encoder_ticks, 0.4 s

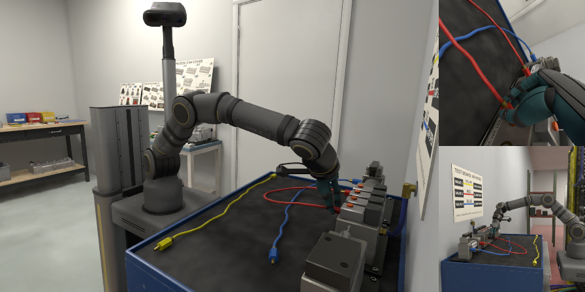R joints 17 39 19 68 32 68 -109, 580 74 58, 24 6 -97, -3 100 5, 8, tips 11 28 104, 18 47 106, 4 51 105. Torso joints 540. Base. Camera 697 -537 324, -58 79 -20, 80 60 0
2239,2494,2265,2817,2407,2824,807,8,11,28,104,18,47,106,4,51,105,540,0,0,2048

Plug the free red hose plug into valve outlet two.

2233,2524,2259,2770,2400,2831,814,0,16,56,91,16,28,96,4,40,101,540,0,0,2048
